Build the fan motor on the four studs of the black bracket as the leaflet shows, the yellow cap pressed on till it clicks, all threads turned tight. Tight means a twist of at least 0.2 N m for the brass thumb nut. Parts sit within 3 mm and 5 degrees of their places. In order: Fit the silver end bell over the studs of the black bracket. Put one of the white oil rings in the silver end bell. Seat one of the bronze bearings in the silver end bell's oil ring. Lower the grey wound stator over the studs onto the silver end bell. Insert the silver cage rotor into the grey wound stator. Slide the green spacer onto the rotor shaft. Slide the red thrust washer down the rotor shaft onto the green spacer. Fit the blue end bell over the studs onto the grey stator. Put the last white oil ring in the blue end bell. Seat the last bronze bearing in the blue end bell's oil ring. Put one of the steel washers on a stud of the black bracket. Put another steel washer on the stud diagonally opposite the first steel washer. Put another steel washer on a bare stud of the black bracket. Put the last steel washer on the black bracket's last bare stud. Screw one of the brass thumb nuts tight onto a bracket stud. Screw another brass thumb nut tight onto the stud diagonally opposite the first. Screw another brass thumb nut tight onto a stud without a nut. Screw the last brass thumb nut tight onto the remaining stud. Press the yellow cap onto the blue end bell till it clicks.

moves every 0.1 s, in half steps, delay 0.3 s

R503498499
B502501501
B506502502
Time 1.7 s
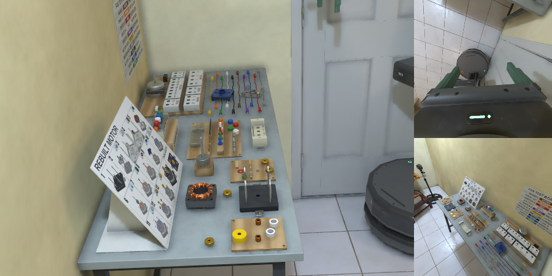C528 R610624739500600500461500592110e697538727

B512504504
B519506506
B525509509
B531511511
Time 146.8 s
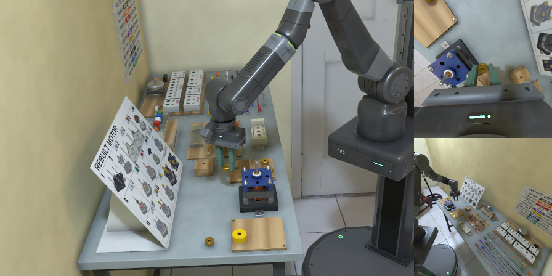C528 R498681540499600500410499544024e563558557

R530474501500432500500
R531478502500432500500
R534480501500432500500
R532484500500432500500
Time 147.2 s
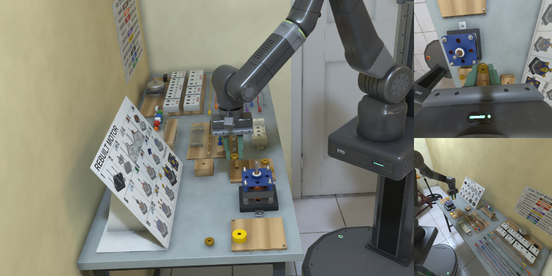C528 R504673540500600500400500494024e570553559

R531488499500432500500
R530492501500430500500
R530494501500430500500
R530496501500432500500
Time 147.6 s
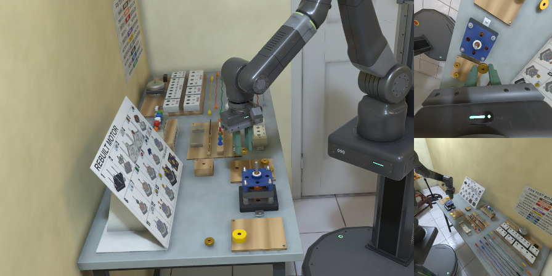C528 R510669540500600500417500445024e577549561

R530496501500432500500
R530498501500432500500
R530500501500432500500
R527504502500432500500
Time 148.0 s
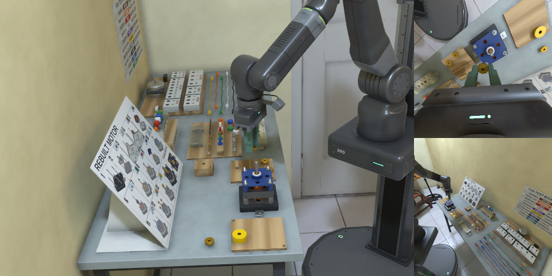C528 R517668540500600500457500410024e581546562

R522506501500434500500
R521512500498448499500
R518516501498464499500
R513522501500482500500
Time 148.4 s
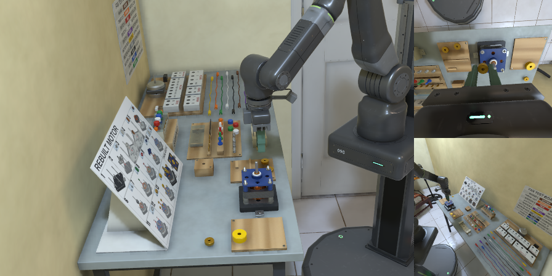C528 R523668540500600500508500400024e585545563

R509526501
R504520500
R502508501
R502502501
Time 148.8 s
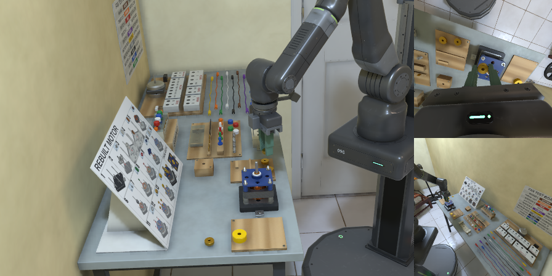C528 R526672540500600500537500407024e585545562

hold
hold
hold
R502516501
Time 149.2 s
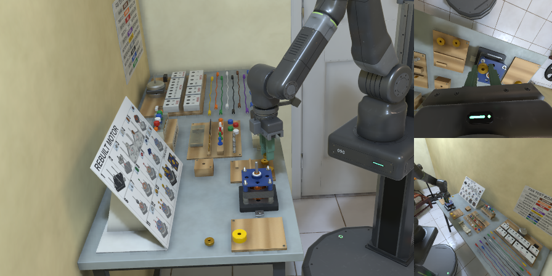C528 R526675540500600500536500407024e583546561

R502530501
R502530501
R502520501
R502516501
R502512501
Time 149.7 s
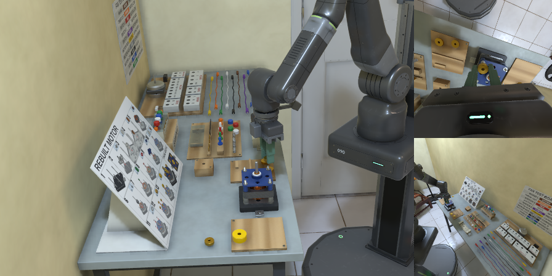C528 R527679540500600500536500407024e581547559

R502506501
hold
hold
R502502501500544500490
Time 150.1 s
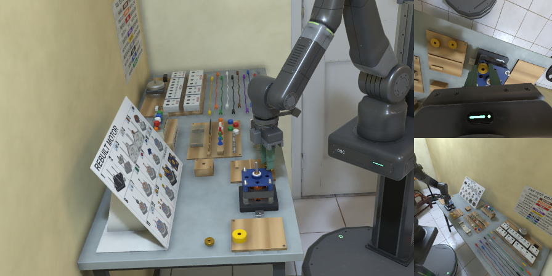C528 R526683540500600500536500407024e578549557

R502502501500590500500
R502502501500606500500
R502502501500608500500
R502502501500608500500
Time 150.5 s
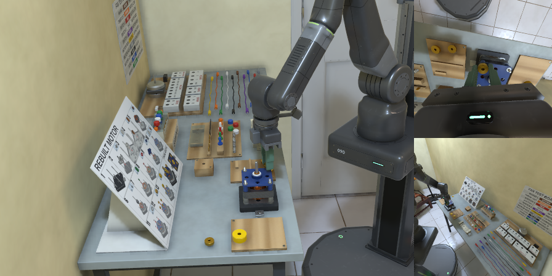C528 R526683540500600500514500401024e578549557

R502502501500608500500
R502502501500610500500
R502502501500610500500
R503502499500608500500
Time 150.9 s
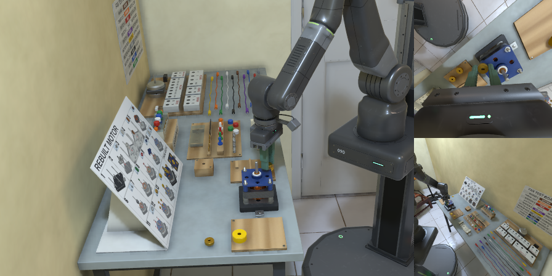C528 R526683540500600500437500422024e578549557

R503502499500608500500
R502502501500608500500
R502502501500608500500
R500502500500608500500
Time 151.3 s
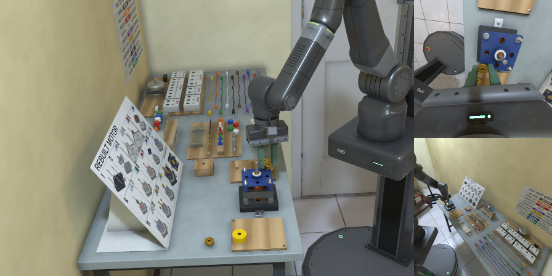C528 R526683540500600500400500493024e578549557

R500502500500608500500
R500502500500608500500
R500502500500608500500
R500502500499608502500
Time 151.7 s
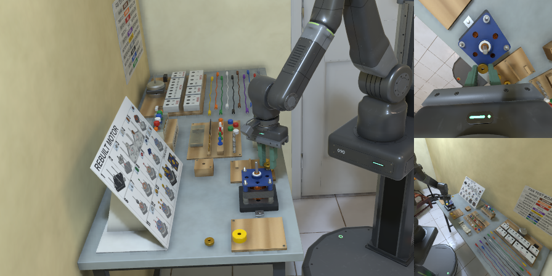C528 R527683540500600500427500569024e578549557

R500502500499608502500
R500502500500608500500
R500502500500610500500
R500502500500610500500
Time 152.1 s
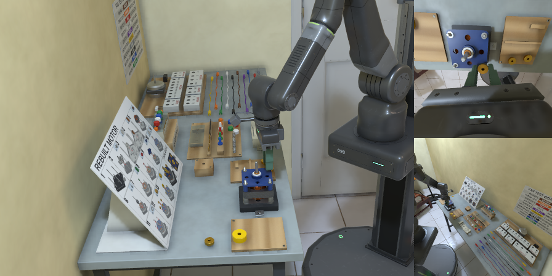C528 R527683540500600500501500600024e578549557

R502502501500608500500
R502502501499608502500
R502502501500608500500
R502502501500608500500
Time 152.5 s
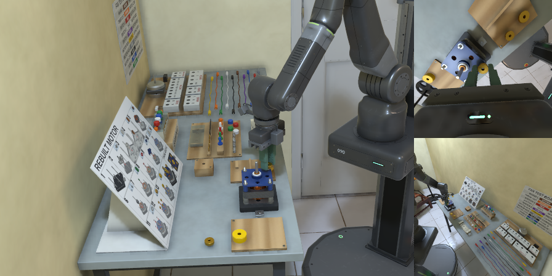C528 R527683540500600500574500567024e578549557

R502502501500608500500
R502502501500608500500
R502502501500602500510
R502502501500570500508
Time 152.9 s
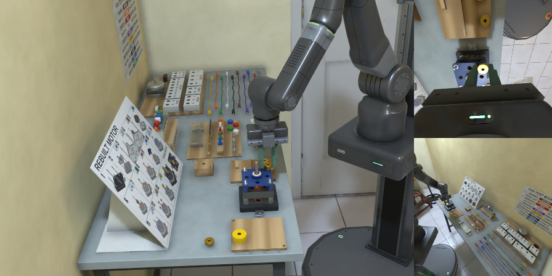C528 R526683540500600500600500492024e578549557

hold
R502502501500468500500
R502502501500418500500
R502500501500396500500
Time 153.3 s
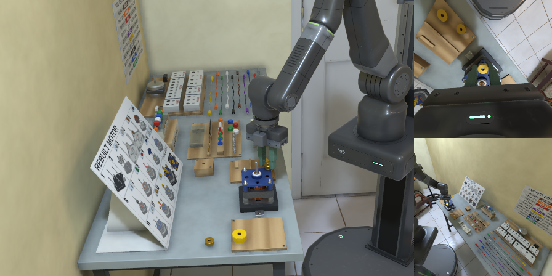C528 R526683540500600500577500436024e578549557

R502498501500392500500
R502498501500392500500
R502498501500392500500
R502500501500390500500
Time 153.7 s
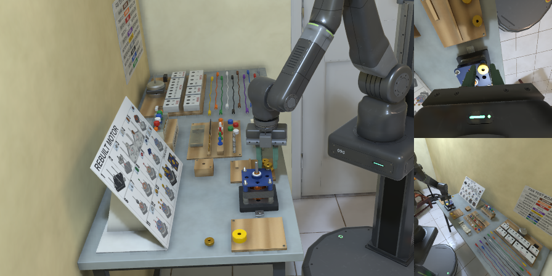C528 R526683540500600500600500492032e578550557

R502500501500390500500
R502498501500392500500
R502498501500392500500
R502498501500392500500
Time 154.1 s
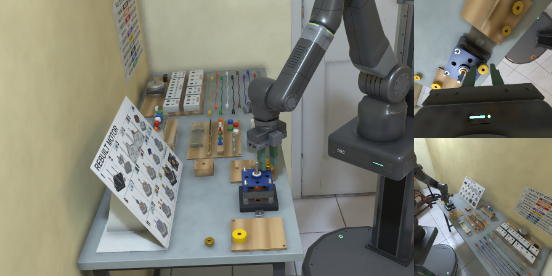C528 R526684540500600500573500569032e578550557

R502500501500392500500
R502500501500390500500
R502498501500390500500
R502498501500392500500
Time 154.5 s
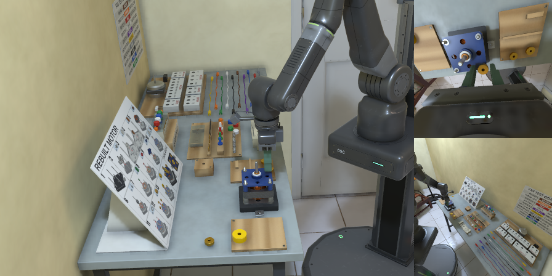C528 R526683540500600500498500600032e578549557

R502498501500392500500
R502500501500392500500
R502500501500392500500
R502498501500392500500
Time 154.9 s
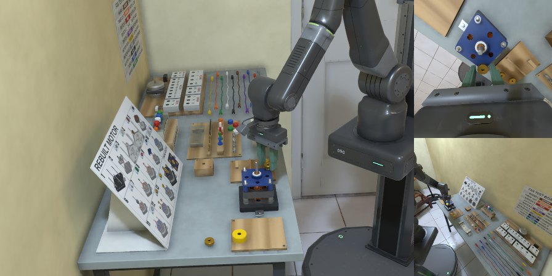C528 R526683540500600500424500565032e578549557

R502498501500392500500
R502498501500390500500
R502500501500390500500
R502500501499392502500
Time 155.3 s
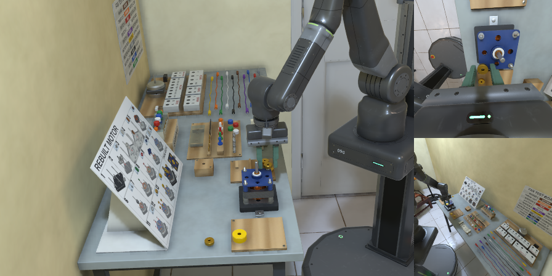C528 R526683540500600500401500488032e578549557

R502498501499392502500
R502498501500392500500
R502498501500392500478
R502500501500392500500
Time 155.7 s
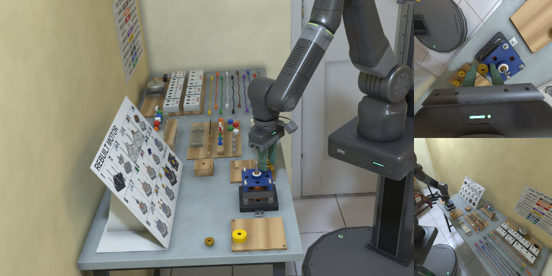C528 R526684540500600500443500418032e578550557

R502500501500398500500
R503498499500436500500
hold
R502498501
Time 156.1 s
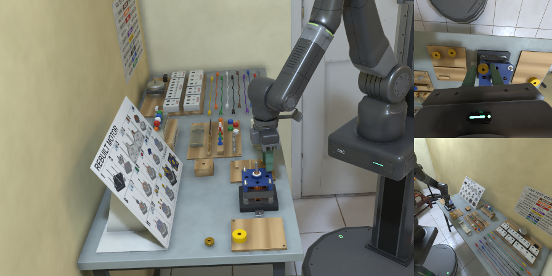C528 R526684540500600500522500402032e578549557

hold
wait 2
R502498501499546502500
R502498501499592502500
R502498501500606500500
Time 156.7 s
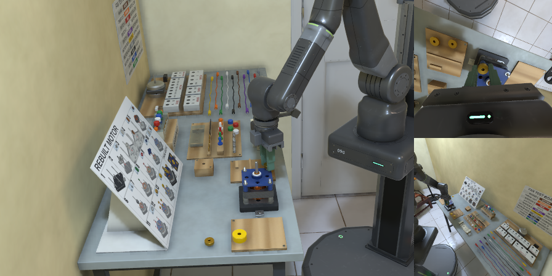C528 R526684540500600500539500408024e578550557

R502498501500606500500
R502498501500608500500
R502498501500608500500
R503498499500608500500
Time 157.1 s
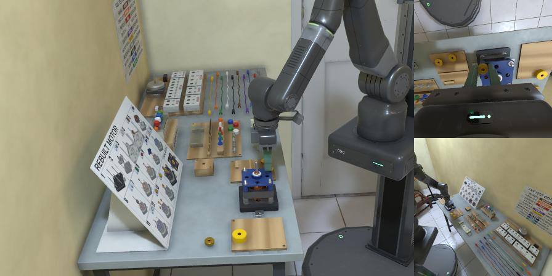C528 R526684540500600500485500401024e578549557

R503498499500606500500
R503498499500606500500
R502498501500608500500
R502498501500608500500
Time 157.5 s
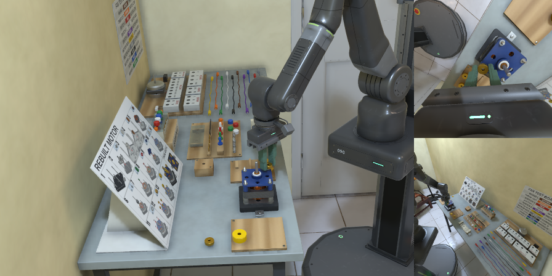C528 R526684540500600500417500444024e578550557

R502498501500608500500
R500498500500608500500
R500498500499608502500
R500498500499606502500
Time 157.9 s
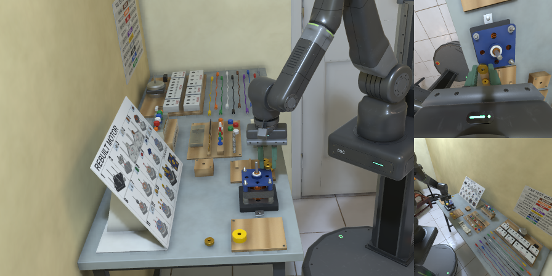C528 R527684540500600500403500523024e578550557

R500498500500606500500
R500498500500608500500
R500498500499608502500
R500498500499608502500
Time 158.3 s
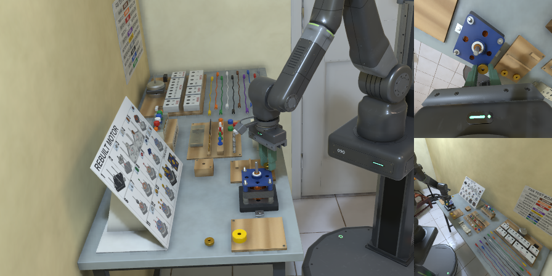C528 R527684540500600500451500587024e578550557

R500500500500608500500
R500500500500608500500
R502500501499606502500
R502500501499606502500
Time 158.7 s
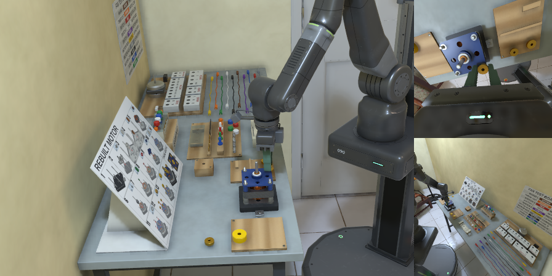C528 R527684540500600500531500595024e578550557

R502500501500608500500
R502500501500608500500
R502500501500608500500
R502500501500608500500
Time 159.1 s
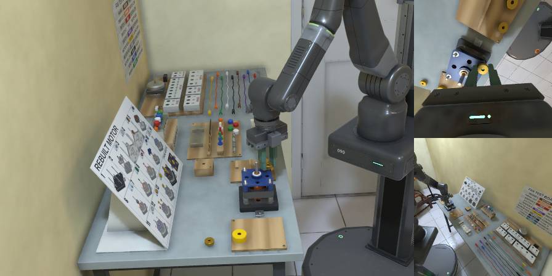C528 R527684540500600500591500542024e578550557

R502500501500602500510
R502500501500570500508
hold
R502500501500466500500
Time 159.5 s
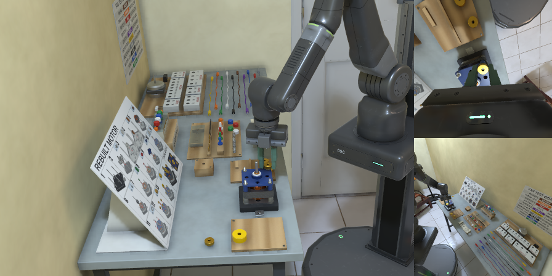C528 R526684540500600500592500461024e578550557

R502500501500416500500
R502498501500394500500
R502498501500390500500
R502498501500392500500
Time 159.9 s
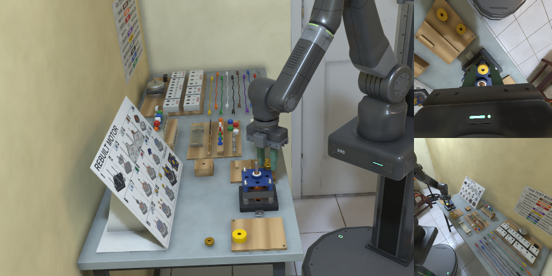C528 R526684540500600500583500444032e577550557

R502498501500392500500
R502498501500390500500
R502498501500392500500
R502500501500392500500
